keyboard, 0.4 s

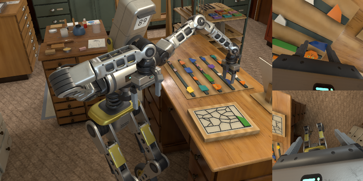R 13 579 841, 0 100 0, -73 0 -68, 110. L 539 875 1456, 0 100 0, 43 0 -90, 61. Base. Camera 931, -3 54 84, 100 5 0

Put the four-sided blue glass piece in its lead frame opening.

L> a43 r13 s87 e29 x3
